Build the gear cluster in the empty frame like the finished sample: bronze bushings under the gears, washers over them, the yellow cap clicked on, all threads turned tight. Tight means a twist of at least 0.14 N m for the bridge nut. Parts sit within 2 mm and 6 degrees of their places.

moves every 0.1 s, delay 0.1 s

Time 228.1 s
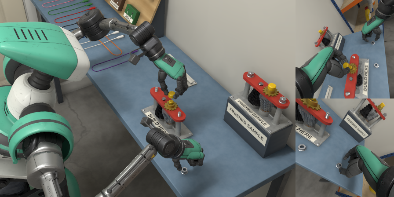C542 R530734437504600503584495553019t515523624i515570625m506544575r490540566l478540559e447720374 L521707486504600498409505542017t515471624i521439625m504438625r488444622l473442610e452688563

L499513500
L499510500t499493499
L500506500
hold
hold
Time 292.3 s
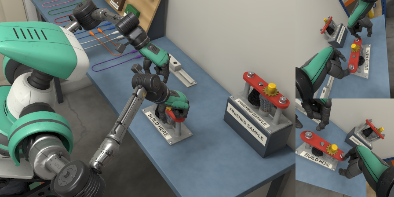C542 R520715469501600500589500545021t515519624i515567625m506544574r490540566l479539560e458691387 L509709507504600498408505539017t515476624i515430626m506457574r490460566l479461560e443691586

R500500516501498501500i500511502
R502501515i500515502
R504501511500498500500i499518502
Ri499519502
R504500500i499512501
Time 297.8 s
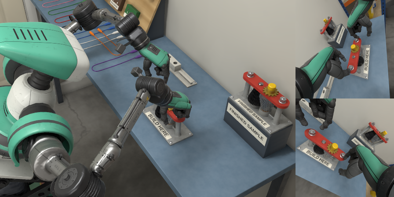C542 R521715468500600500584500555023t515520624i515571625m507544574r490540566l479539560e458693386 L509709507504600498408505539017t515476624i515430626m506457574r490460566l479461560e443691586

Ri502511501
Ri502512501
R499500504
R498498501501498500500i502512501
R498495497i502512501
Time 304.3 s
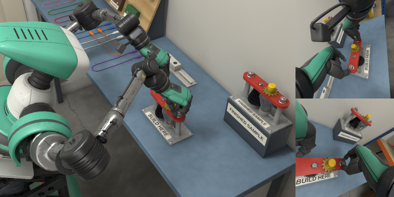C542 R526716475504600499600495497002t512535624i517561625m507545563r489543556l478542551e462678399 L509709507504600498408505539017t515476624i515430626m506457574r490460566l479461560e443691586

R498498499500505500500
R499498499500505500500
R499498499500505500500
R498498499500505500500
R498498499499504500500t512527488
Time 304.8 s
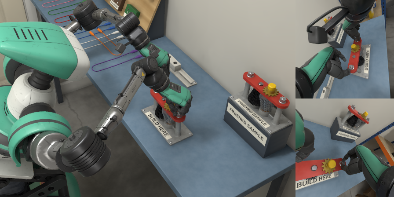C542 R526716475505600499599495490002t513535624i517561625m507545563r489543556l478542551e462677400 L509709507504600498408505539017t515476624i515430626m506457574r490460566l479461560e443691586

hold
hold
R499499500500500500500
Rt513527487
hold
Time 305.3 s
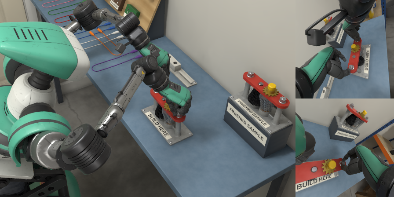C542 R526716475505600499599495487002t513535624i517561625m507545563r489543556l478542551e462676401 L509709507504600498408505539017t515476624i515430626m506457574r490460566l479461560e443691586

hold
Rt512524490i503477490 L496491505t500502500i500499500
Rt505510497i500490497 L491482512t500507500i500493500
Rt499500500i499501500 L485477524500500501500t500513500i500488500
R499497501t498499500i497501500 L479480535501500502500t500513500i500487500
R499487500500501501500t500498500i499501500 L475484540501500502500e478500525
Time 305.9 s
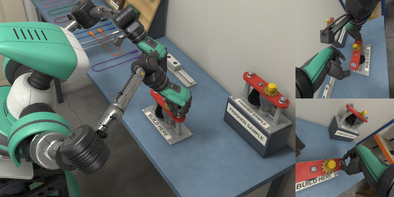C542 R526716475505600499599495487004t513535624i518562626m507545563r489543556l478542551e462676401 L506704511504600498408504539027t515482624i515424626m506457574r490460566l479461560e441690589

R499475497t501498500i499501500 L474489540501500502500e474501527
R499467488t501495500i500504500m500500501r500500501 L477495537
R499466478t501489500i499510500m500499505r501497503l500500503 L480501532501500502500
R499472465500500501500t501485500i498514499m500498507r500498506l501498505 L486506522
R499480456500500502500t501482500i498517499m500498508r500499504l500499503 L491508513
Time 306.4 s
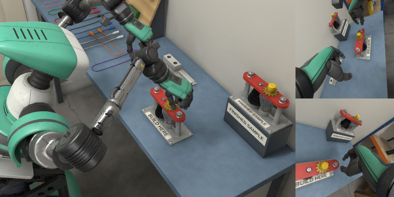C542 R526706472504600499599496486010t513530624i517566626m507545564r490542556l478542551e459674400 L495699529502600499408502539040t515491624i515415626m506457574r490460566l479461560e429692602

R499488451500500502500t501486500m499500506r500500503l501498504 L496506505
R499492451500500502500r500500502l501499504
R498497456m500501502r500500502l501499503
R499502462500500502500m500500501r500500502l500500502 L500499500
R499506473r500500502
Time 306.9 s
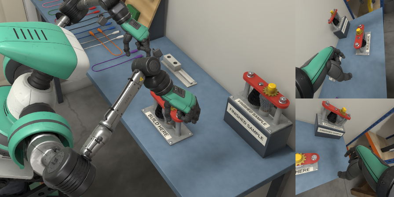C542 R525698448501600500599499486039t515510624i515584625m506544573r490540563l479539558e453683388 L492702534500600499408501539040t515491624i515415626m506457574r490460566l479461560e426694604

R499508484r500500502
R499505493r500500502
hold
hold
hold
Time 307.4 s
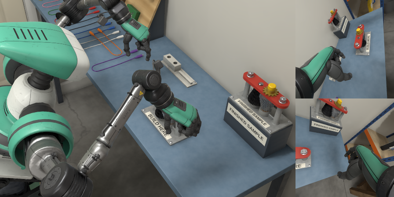C542 R525701440500600500599500486040t515509624i515584625m506544574r490540566l478539559e451689383 L492702534500600499408501539040t515491624i515415626m506457574r490460566l479461560e426694604

hold
R500500500
hold
hold
hold
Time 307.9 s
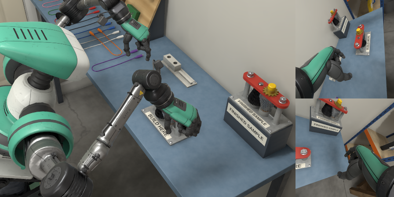C542 R525701440500600499599500486040t515509624i515584625m506544574r490540566l478539559e451689383 L492702534500600499408501539040t515491624i515415626m506457574r490460566l479461560e426694604

hold
hold
hold
hold
hold
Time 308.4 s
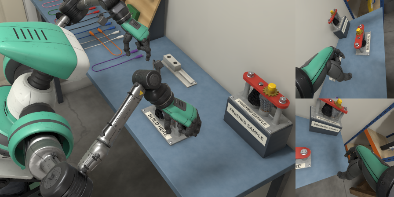C542 R525701440500600499599500486040t515509624i515584625m506544574r490540566l478539559e451689383 L492702534500600499408501539040t515491624i515415626m506457574r490460566l479461560e426694604

done
